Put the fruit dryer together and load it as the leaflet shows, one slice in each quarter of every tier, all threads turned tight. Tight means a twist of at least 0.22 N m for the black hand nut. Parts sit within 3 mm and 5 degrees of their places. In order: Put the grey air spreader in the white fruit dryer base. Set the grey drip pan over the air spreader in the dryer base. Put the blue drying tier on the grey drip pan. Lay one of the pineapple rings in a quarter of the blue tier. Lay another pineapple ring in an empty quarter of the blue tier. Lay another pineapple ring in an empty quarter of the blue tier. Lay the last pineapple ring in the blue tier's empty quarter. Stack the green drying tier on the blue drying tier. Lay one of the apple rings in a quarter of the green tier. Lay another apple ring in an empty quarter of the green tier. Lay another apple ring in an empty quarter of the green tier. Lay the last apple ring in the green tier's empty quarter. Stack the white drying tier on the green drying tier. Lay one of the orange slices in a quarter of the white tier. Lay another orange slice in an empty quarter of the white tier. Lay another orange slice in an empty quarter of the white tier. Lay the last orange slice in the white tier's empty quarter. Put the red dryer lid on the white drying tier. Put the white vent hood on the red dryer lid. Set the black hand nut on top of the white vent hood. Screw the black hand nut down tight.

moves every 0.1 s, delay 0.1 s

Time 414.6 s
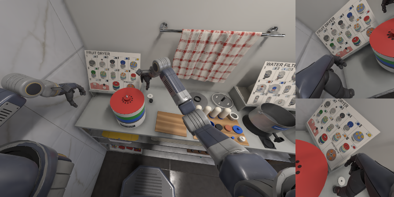C550 R494619380489599496455499589043t515507624i515587626m506543574r490540566l479539560e551600299 L404607338500600500497500400068t515495624i524412625m506411625r490460566l479461559e372565239 E505550

R515535515501486497500
R514535513502488498500
R511529509501490499500
R508521505501493499500
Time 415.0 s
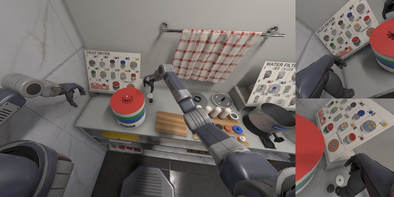C550 R500635387494600495438500578043t515507624i515587626m506543574r490540566l479539560e551599300 L404607338500600500497500400068t515495624i524412625m506411625r490460566l479461559e372565239 E505550

R504510502501496499500
hold
hold
hold
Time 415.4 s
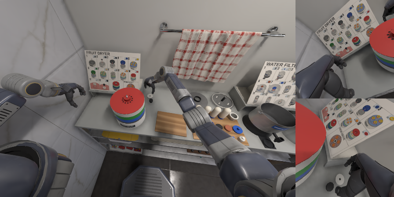C550 R501639388495600495434500575043t515507624i515587626m506543574r490540566l479539560e551598301 L404607338500600500497500400068t515495624i524412625m506411625r490460566l479461559e372565239 E505550

B501500500
B508500500
B520500500
B530499500
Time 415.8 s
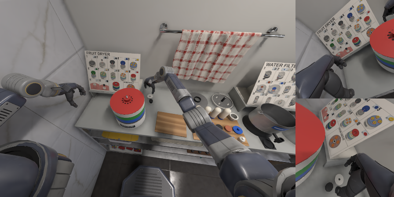C549 R502638389495600496434500575043t515507624i515587626m506543574r490540566l479539560e551598302 L404606338500600501497501400068t515495624i524412625m506411625r490460566l479461559e372566240 E505550

B532499499
B527500499
B515500500
hold
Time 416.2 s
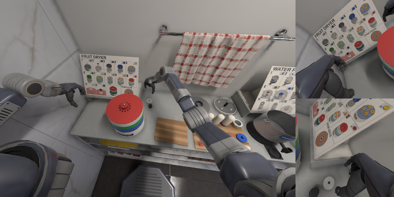C550 R501640387495600494434501575043t515507624i515587626m506543574r490540566l479539560e550597297 L404607337500600500497500400068t515495624i524412625m506411625r490460566l479461559e372565236 E505550

hold
hold
hold
L502502506499500500500
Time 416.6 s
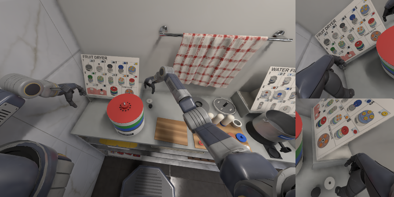C549 R501638389495600496434500575043t515507624i515587626m506543574r490540566l479539560e551598302 L404606338500600501497501400068t515495624i524412625m506411625r490460566l479461559e373566241 E505550

hold
hold
hold
L501498496
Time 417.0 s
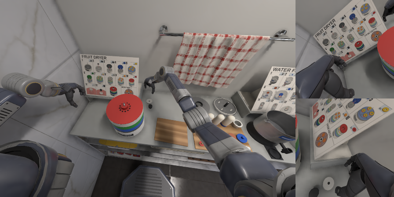C550 R501639388495600495434500575043t515507624i515587626m506543574r490540566l479539560e551598300 L404607338500600500497500400068t515495624i524412625m506411625r490460566l479461559e372565239 E505550

hold
R501503500 L501503500
R501509500e499507501 L501509500e500509502
R501516499e499516501 L501516499e500517502
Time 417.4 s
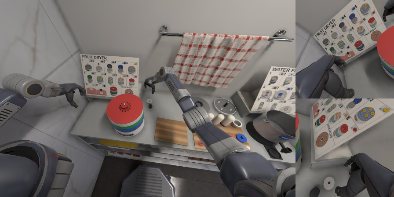C550 R501640388495600495434500575043t515507624i515587626m506543574r490540566l479539560e550598301 L404608338500600500497500400068t515495624i524412625m506411625r490460566l479461559e372566240 E505550

R501521498e499521500 L501521499e500522502
R500524498e498520500 L501524499e500524501
R500522499e499519500 L501522499e500522501
R501520499e499519501 L501519499e500521501
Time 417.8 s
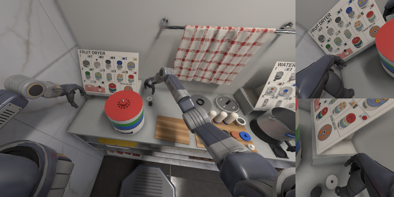C550 R501641388495600495434500575043t515507624i515587626m506543574r490540566l479539560e550597301 L404609338500600500497500400068t515495624i524412625m506411625r490460566l479461559e372565240 E505550

R501517499e499519501 L501517499e500520502
R501518498e499519501 L501519499e500520502
R501518499e499518501 L501519498e500519501
R501518499e499518501 L501518498e500519501
